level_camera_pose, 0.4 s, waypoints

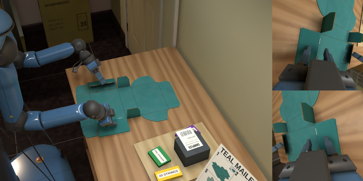R -135 1279 1157, 31 81 49, 21 44 -87, 46. L -203 1281 1433, 50 81 -29, 22 -45 -87, 46. Base. Camera 1331, -1 69 73, 100 2 0
R466820539531581549521544413046 L449820608550581471522455413046 B500500500

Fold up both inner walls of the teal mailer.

R466808535533583546522540411046 L447809613549584477522462410046
